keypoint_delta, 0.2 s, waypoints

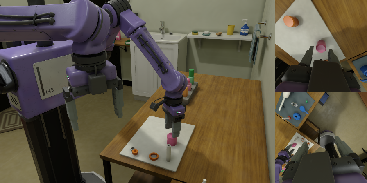R -102 265 433, 0 100 0, -89 0 -46, 94. L 121 520 732, 0 100 0, 31 0 -95, 52. Base. Camera 595, -1 43 90, 100 3 0

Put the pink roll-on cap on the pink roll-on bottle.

R500500500500500502502502499 L500529500 B500500500
